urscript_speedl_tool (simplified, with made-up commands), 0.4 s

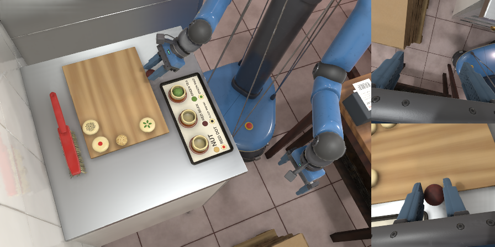R -15 1019 597, -67 70 -27, -38 0 93, 34. L 436 1004 243, -5 99 -12, -41 9 91, 94. Base. Camera 1986, 9 92 37, 99 -10 0

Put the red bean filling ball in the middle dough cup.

right: speedl(in_tool([-0.043, -0.211, -0.067, 0.01, 0.01, -0.01]), a=5)
right: rq_move(168)
left: speedl(in_tool([0.000, 0.000, 0.000, 0.00, 0.00, 0.00]), a=5)
left: rq_move(0)
set_base([0.000, 0.000, 0.000])
